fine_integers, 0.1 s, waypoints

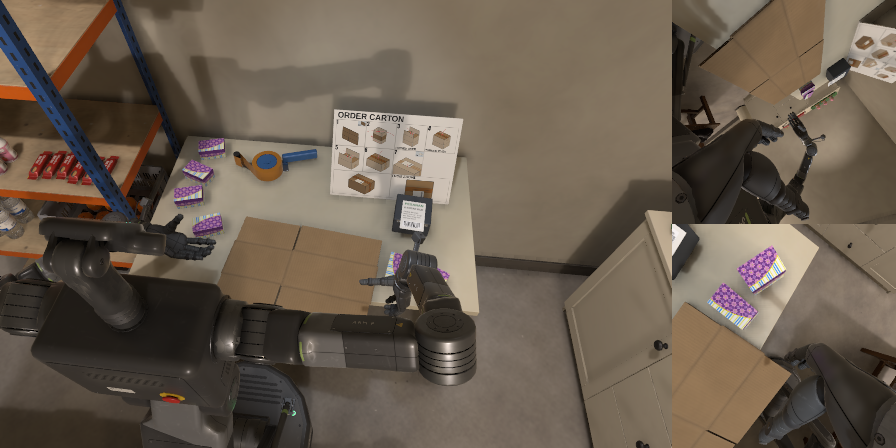R 264 -441 961, 10 76 -64, -8 -64 -77, 96, tips 15 -12 123, 21 106 124, 4 107 125, -13 107 122, -28 104 102. L 332 51 1074, -2 -84 55, 10 54 83, 96, tips 15 12 123, 21 -106 124, 4 -106 125, -13 -107 122, -28 -104 102. Base. Camera -278 -391 2047, 57 6 -82, 11 -99 0
26365,-44054,96066,-22634,1453,-762,9600,1500,-1209,12305,2113,10598,12412,397,10652,12526,-1253,10675,12161,-2814,10440,10220,33168,5082,107429,9897,366,-1024,9600,1510,1201,12308,2108,-10570,12422,400,-10624,12529,-1252,-10686,12156,-2814,-10441,10220,0,0,0

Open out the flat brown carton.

26388,-44055,96031,-22629,1460,-745,9600,1492,-1200,12307,2112,10562,12425,393,10631,12533,-1256,10666,12164,-2816,10434,10224,31316,5538,105995,10474,-629,-1163,9600,1509,1198,12309,2108,-10567,12423,400,-10621,12529,-1252,-10688,12155,-2813,-10439,10221,9,30,-3
